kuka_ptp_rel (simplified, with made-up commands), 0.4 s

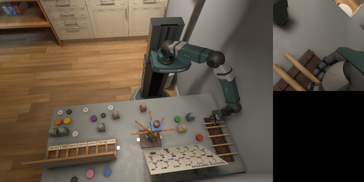R joints -39 61 75 49 -143, 537 338 26, 54 -3 -84, -84 -5 -54, 17, tips 16 30 124, 21 63 126, 4 62 125. Torso joints 696. Base. Camera 849 -337 1115, -51 8 -86, 10 99 3

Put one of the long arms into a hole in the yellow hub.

PTP_REL {A1 0.00, A2 -0.07, A3 0.10, A4 -0.04, A5 0.00}
GRIP(7.1)
SET_thumb({thumb_x -0.8, thumb_y 5.8, thumb_z 0.0})
SET_index({index_x 0.0, index_y -7.0, index_z 0.0})
SET_middle({middle_x 0.1, middle_y -5.6, middle_z 0.9})
